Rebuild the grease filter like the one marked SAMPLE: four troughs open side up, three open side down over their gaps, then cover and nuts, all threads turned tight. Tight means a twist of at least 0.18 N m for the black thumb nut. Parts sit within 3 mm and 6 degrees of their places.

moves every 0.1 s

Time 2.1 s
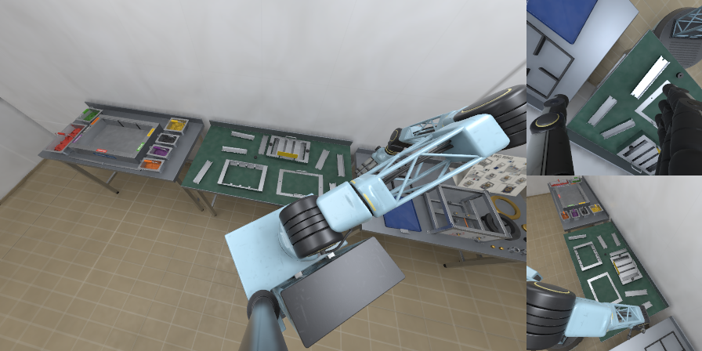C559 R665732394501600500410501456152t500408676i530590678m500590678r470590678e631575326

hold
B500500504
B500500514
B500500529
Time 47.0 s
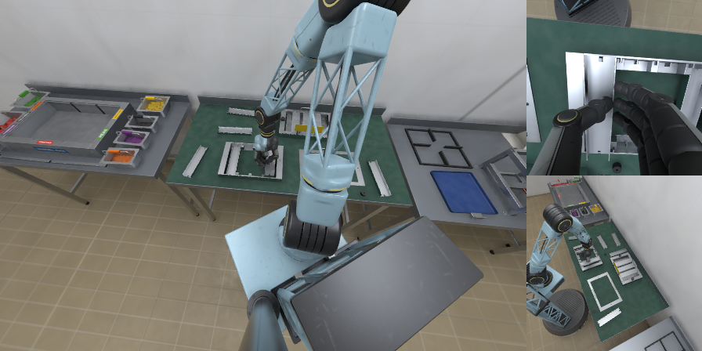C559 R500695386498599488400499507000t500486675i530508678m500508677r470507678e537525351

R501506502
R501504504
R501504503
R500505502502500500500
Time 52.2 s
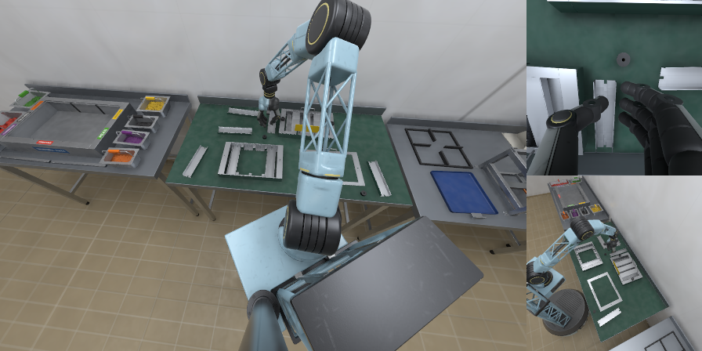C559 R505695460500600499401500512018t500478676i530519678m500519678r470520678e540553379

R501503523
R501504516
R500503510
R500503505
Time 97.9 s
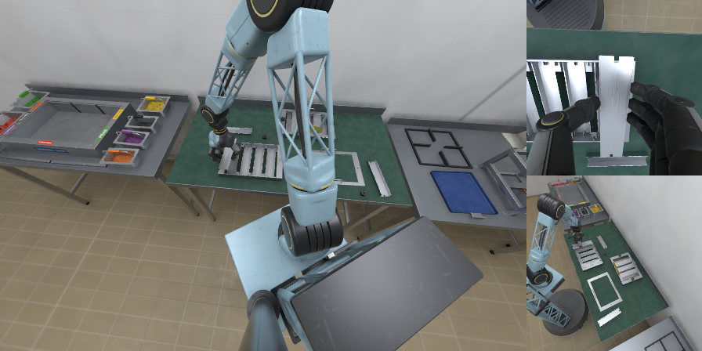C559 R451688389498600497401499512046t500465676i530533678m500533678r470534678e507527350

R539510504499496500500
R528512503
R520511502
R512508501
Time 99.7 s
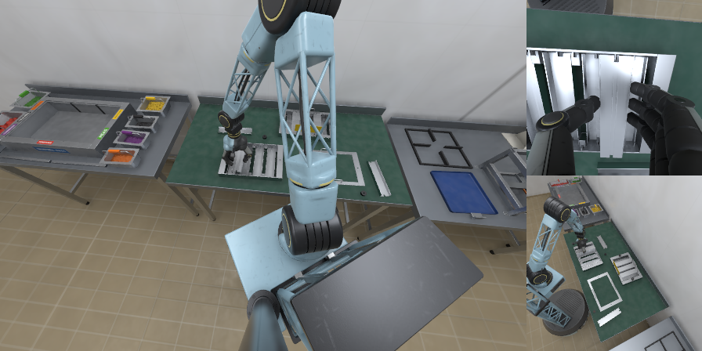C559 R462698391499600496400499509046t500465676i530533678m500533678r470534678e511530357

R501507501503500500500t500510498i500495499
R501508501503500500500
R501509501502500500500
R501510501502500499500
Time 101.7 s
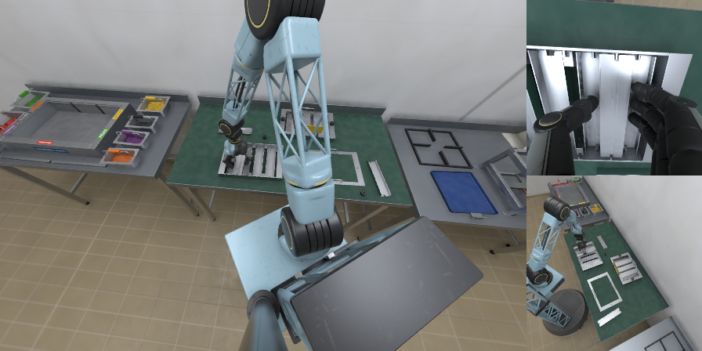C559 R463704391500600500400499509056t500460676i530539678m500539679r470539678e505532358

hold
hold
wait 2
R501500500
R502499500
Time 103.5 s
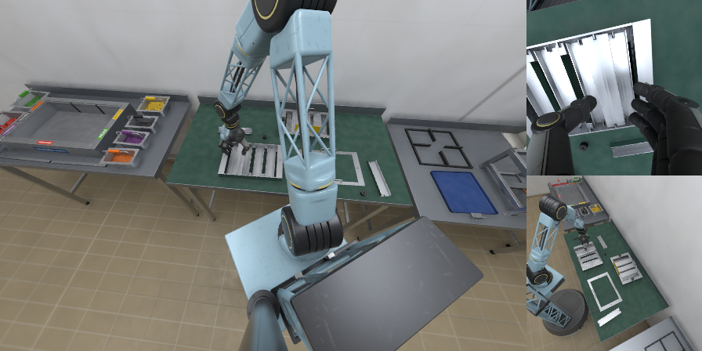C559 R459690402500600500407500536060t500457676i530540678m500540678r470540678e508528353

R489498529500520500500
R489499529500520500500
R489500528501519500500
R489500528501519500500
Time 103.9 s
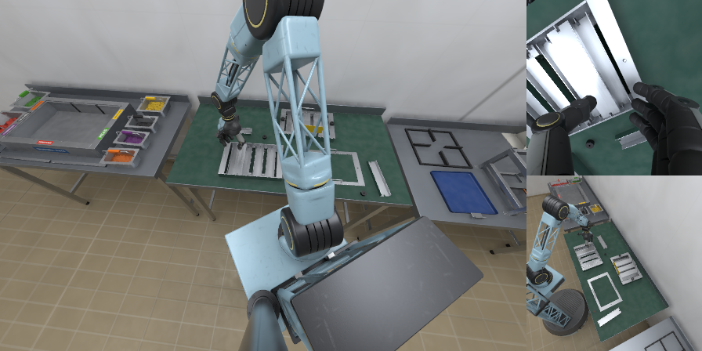C559 R455690414500600500420500560060t500457676i530540678m500540678r470540678e504532357

R488500528501519500500
R489500529500520500500
R488500529500519500500
R489500529500519500500
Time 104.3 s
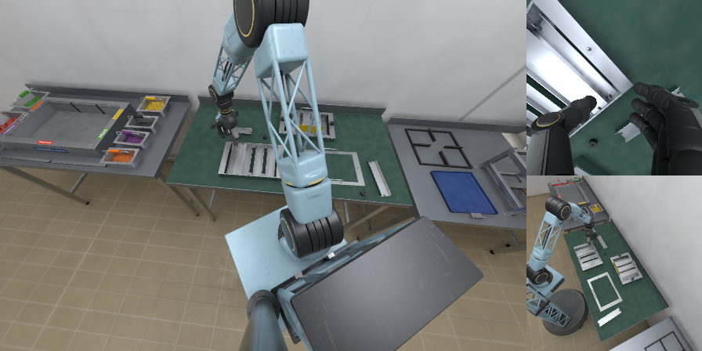C559 R451690425500600500439500579060t500457676i530540678m500540678r470540678e498537361

R488500528501519500500
R489500528501520500500
R489500528501520500500
R489501528500519500500e489516512
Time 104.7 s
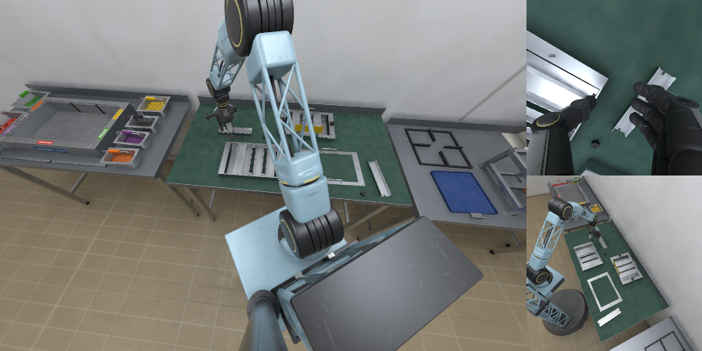C559 R446690437500600500463500593060t500457676i530540678m500540678r470540678e492542365

R489502529500519500500e489517512
R489504528500519500500e488519512
R489507527501519500500
R490509525501518500500
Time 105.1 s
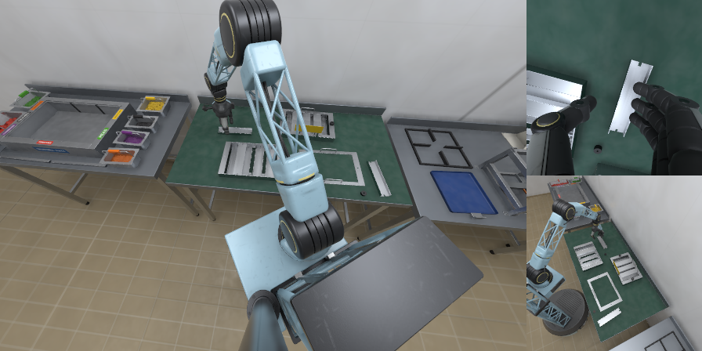C559 R442691448500600500489500599060t500457676i530540678m500540678r470540678e488550369

R492510520501516500500
R494510517501511500500
R495509513500506500500
R497508511500503500500
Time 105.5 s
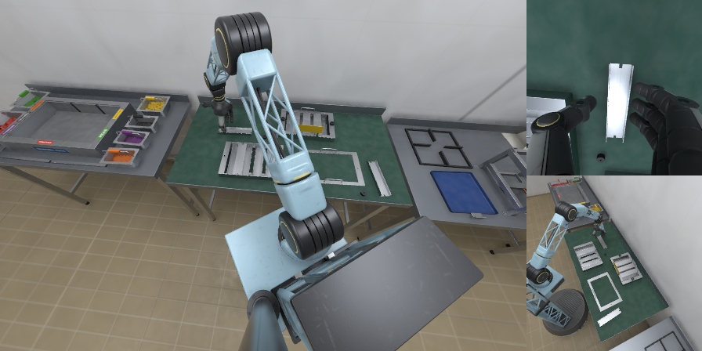C559 R439695455500600500505500600060t500457676i530540678m500540678r470540678e483557373

R497506508
R498504504
hold
hold
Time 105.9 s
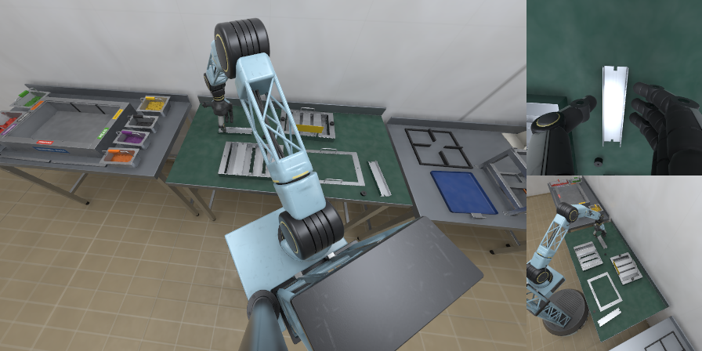C559 R438697457500600500507500600060t500457676i530540678m500540678r470540678e482560375

hold
hold
hold
R493505501
R485511501
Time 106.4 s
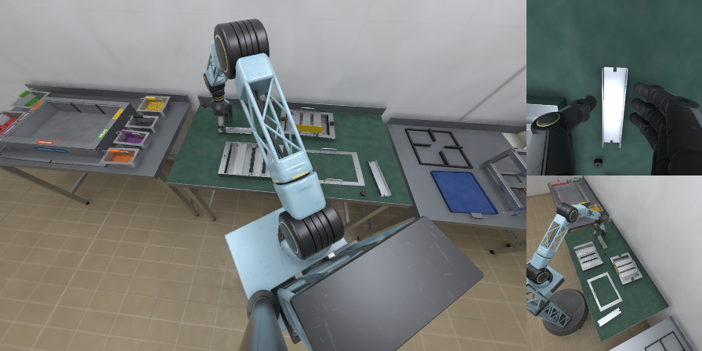C559 R436698458500600500507500600060t500457676i530540678m500540678r470540678e482560375

R480516501
R481517501
R485515501
R489514501
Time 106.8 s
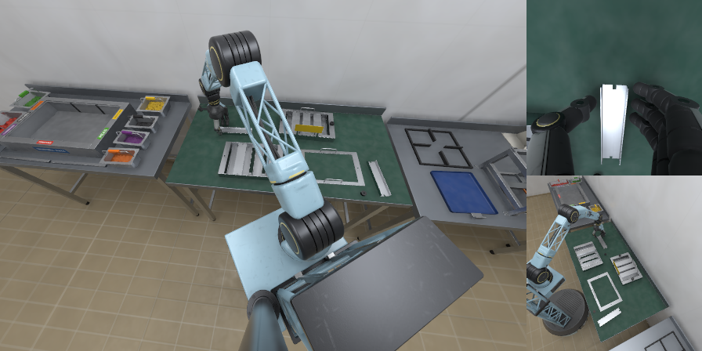C559 R430705458501600500507500600060t500457676i530540678m500540678r470540678e477567377

R493512500
R497509500
hold
R499501499500499501500i500501500
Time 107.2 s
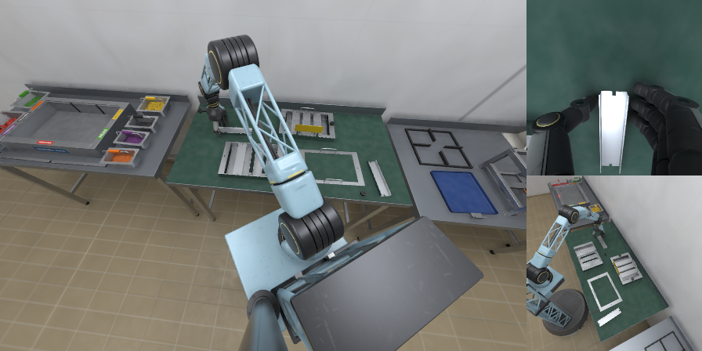C559 R428707458500600500507499600059t500457676i530539678m500540678r470540678e475569378

Rm500501500
hold
hold
Rt500504500i500496500m500496500r500496500
R500501500500500500500t500505500i500495500m500495500r500495500
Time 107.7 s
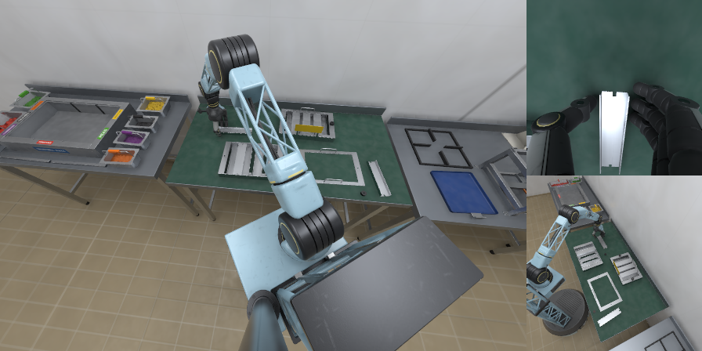C559 R428707458500600501506499600058t500459676i530539678m500539678r470540678e476569378

Rt500505500i500495500m500495500r500495500
Rt500505500i500495500m500495500r500495500
Rt500505500i500495500m500495500r500495500
R501501500t500505500m500495500r500495500
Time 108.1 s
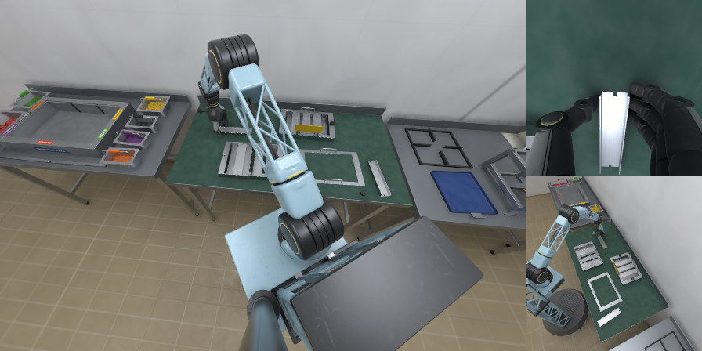C559 R428707458500600501506499600048t500463676i530533678m500535678r470535678e475569377

Rt500506498m500497499r500497499
Rt500514496i500494498m500492498r500493498
R501500499t500522493i500490497m500488497r500489497
R501498499t500519495i500492498
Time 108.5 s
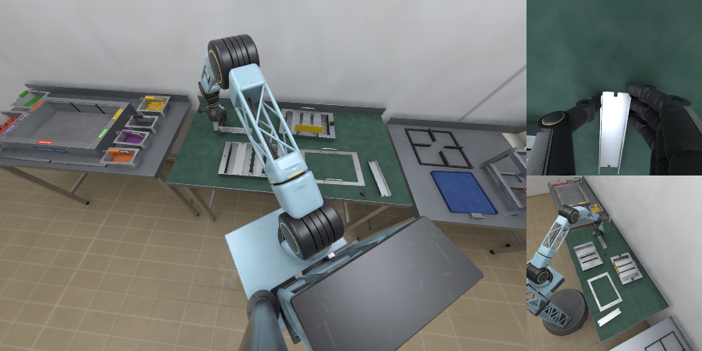C559 R428707458500600501506499600044t500468675i530525676m500535678r470534678e476569377

R501494500t500517495m500487497
R500489501t500514496i500499500r500489498
R500488500t500512497i500501501m500490498r500490498
Rt500510498i500502501m500491499r500491499
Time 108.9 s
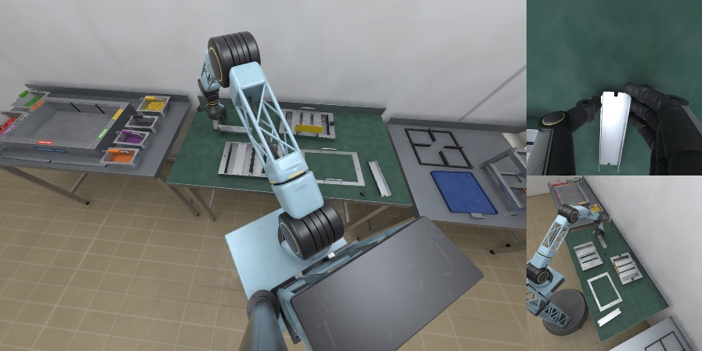C559 R428704458500600501506499600045t500468675i530523676m500535678r470535678e476567377

Rt500509498i500503501
Rt500508498r500492498
R500499500t500507498i500503500m500492498r500493498
Ri500511501r500509500
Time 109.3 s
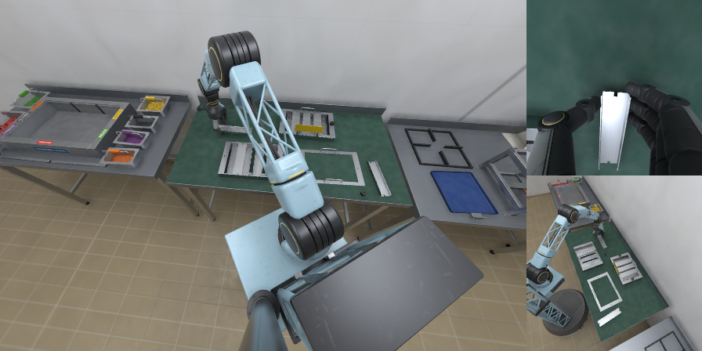C559 R428704458500600501506499600045t500466675i530527677m500535678r470534678e476567377

Ri500515501r500515500
Ri500515501r500516500
Ri500511501m500492499r500507501
Rt500506499r500498500
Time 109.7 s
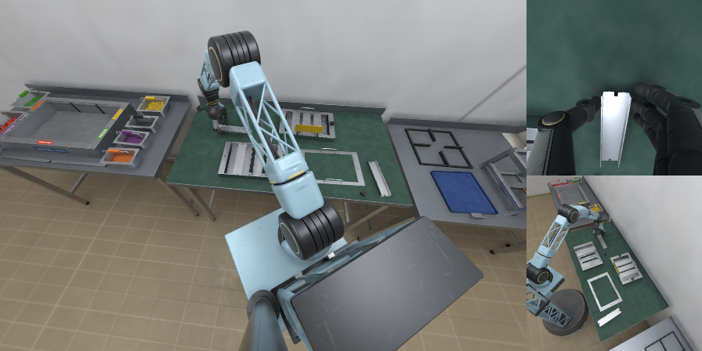C559 R428704458500600501506499600046t500467675i530542678m500536678r470549679e476567376

Rr500494500
hold
hold
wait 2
R497489500
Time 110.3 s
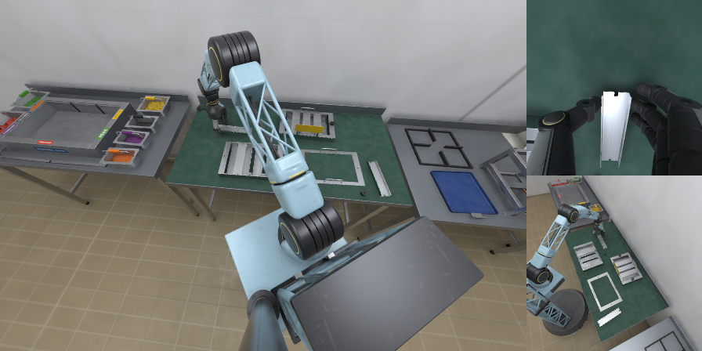C559 R428704458500600501506499600046t500468675i530545678m500536679r470544679e476567376

R494476500
R487461501
R483455501
R476450502
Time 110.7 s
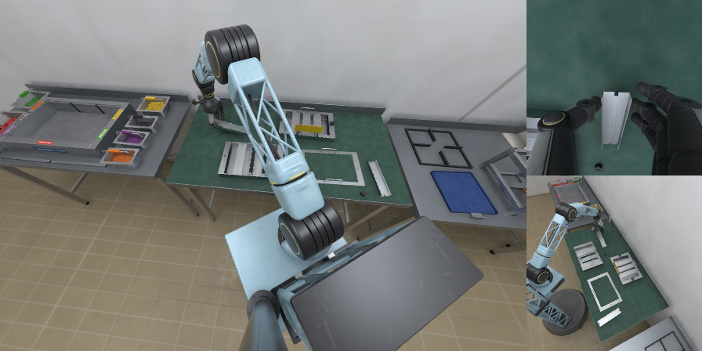C559 R425693458500600501506499600046t500468675i530545679m500536679r470543679e476562373

R472450501
R468453501
R469458502
R472465502
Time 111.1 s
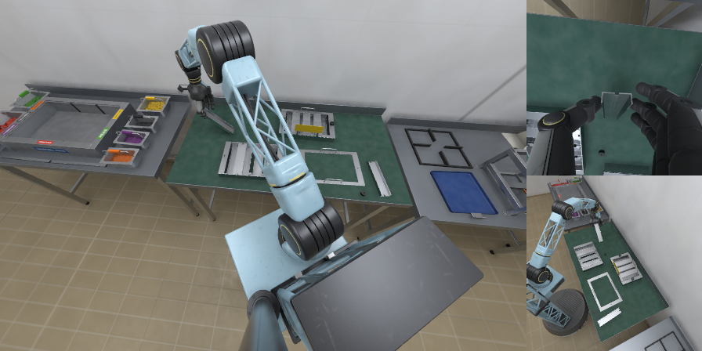C559 R412672459500600501506499600046t500468675i530545679m500536679r470543679e472559369

R476471501
R485479500
R495486500
R511494499
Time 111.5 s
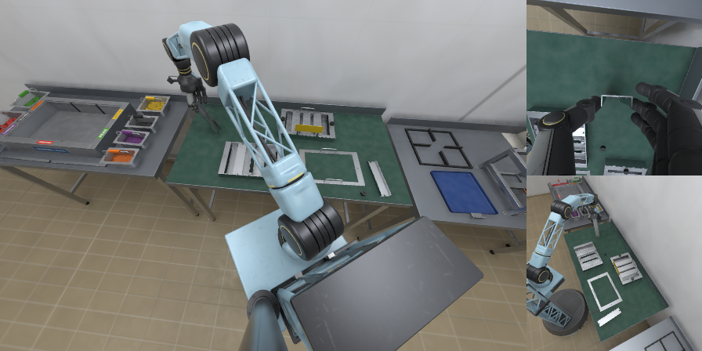C559 R406663459500600501506499600046t500468675i530545679m500536679r470543679e470560368

R524501499
R533505498
R535509498
R537511498
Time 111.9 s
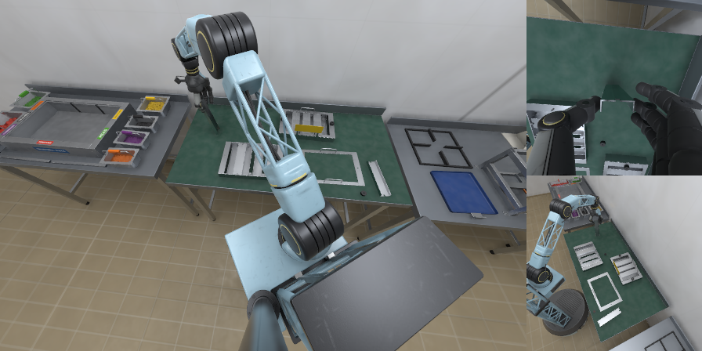C559 R416663459500600501506499600046t500468675i530545679m500536679r470543679e475554367

R539514498
R541518499
R541524499
R540530498e519497507
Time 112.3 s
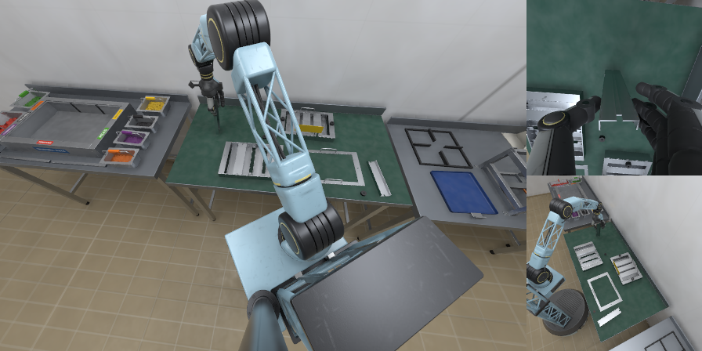C559 R432669458500600501506499600046t500468675i530545679m500536679r470543679e483549367

R539536498e517501509
R538539498e515503511
R536539498
R533540497
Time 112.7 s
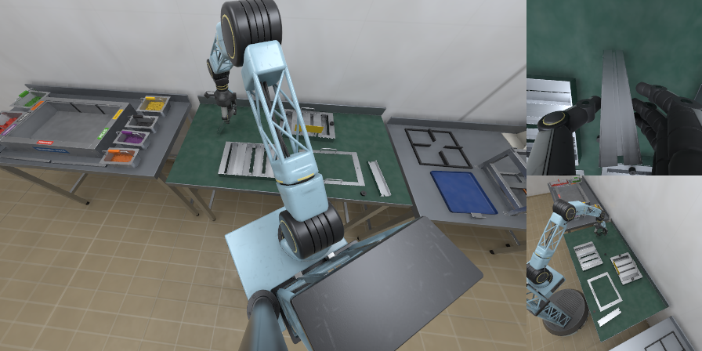C559 R447684457500600500506500600046t500468675i530545679m500536679r470543679e489550370

R530542498
R524543499
R518541500
R513534500
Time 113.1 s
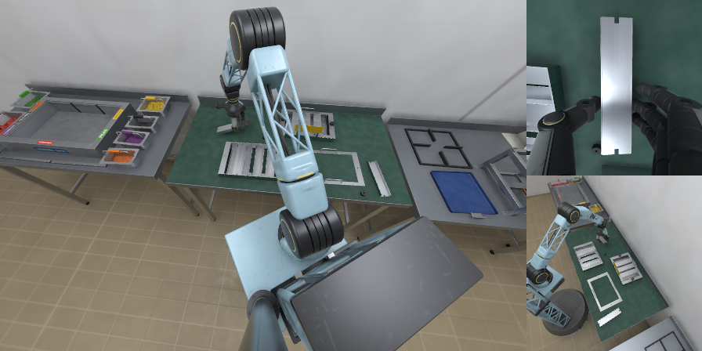C559 R457701456500600500506500600046t500468675i530545679m500536679r470543679e492555376

R508525500
R504512500
R501504500
hold
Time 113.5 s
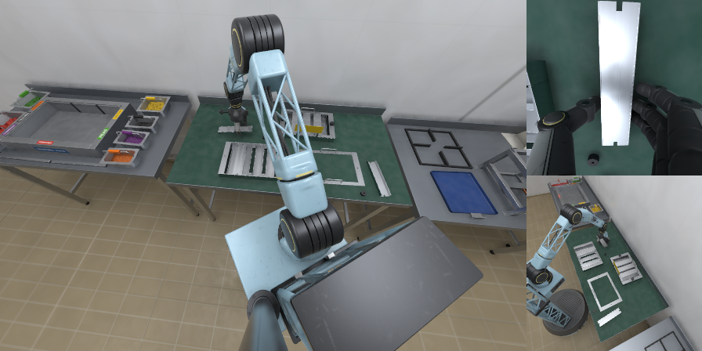C559 R459707456500600501506499600046t500468675i530545679m500536679r470543679e492559378

Rr500499501
Rr500498501
Rt500503499m500496499r500499500
Rt500501500m500499500r500500499
Rt500499500m500501500r500501499
Ri500501500r500502500
Rt500499500i500502500m500501500
